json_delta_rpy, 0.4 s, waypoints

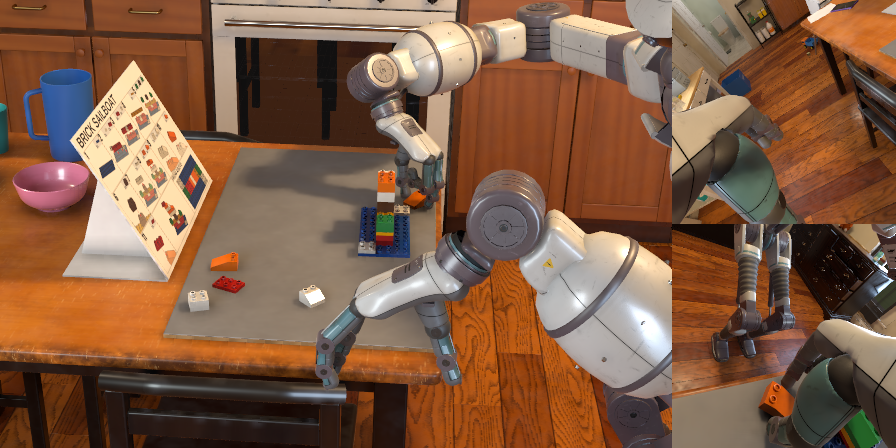R 576 -316 30, 0 0 -100, -71 70 0, 24, tips 21 27 153, 23 89 155, 8 54 93. L 622 594 229, 0 0 -100, -100 0 0, 119, tips 21 13 152, 30 -130 154, 6 -130 154. Base. Camera 632 1672 969, 5 -89 -45, -100 -6 1

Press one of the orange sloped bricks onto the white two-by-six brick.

{"right": {"position": {"x": -0.2, "y": -0.7, "z": -0.5}, "rotation": {"roll": -0.3, "pitch": -0.4, "yaw": 0.0}, "grip": 0.15, "thumb": {"thumb_x": 0.0, "thumb_y": 4.0, "thumb_z": 1.0}, "index": {"index_x": -0.2, "index_y": -4.9, "index_z": 0.0}, "middle": {"middle_x": -0.1, "middle_y": 0.3, "middle_z": -0.4}}, "left": {"position": {"x": -0.3, "y": 0.2, "z": 0.4}}, "base": {"forward": 0.1, "left": -0.2, "turn_left": 0.0}}
